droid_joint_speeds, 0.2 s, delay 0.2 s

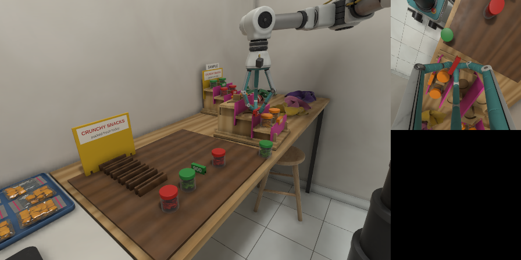R joints 80 62 -86 115 -96 88 -125, 415 -226 152, -2 0 -100, 100 -4 -2, 6, tips 0 -16 199, 6 4 197, -4 4 198. Torso joints 413. Base. Camera 103 471 370, 62 -70 -36, -76 -64 -6

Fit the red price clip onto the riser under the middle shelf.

[-0.04, 0.23, 0.05, -0.32, 0.02, -0.01, -0.71, 0.98, 0.000, 0.000, 0.000, 0.000, 0.000, 0.000, 0.000, 0.000, 0.000, 0.000, 0.000, 0.000, 0.00]
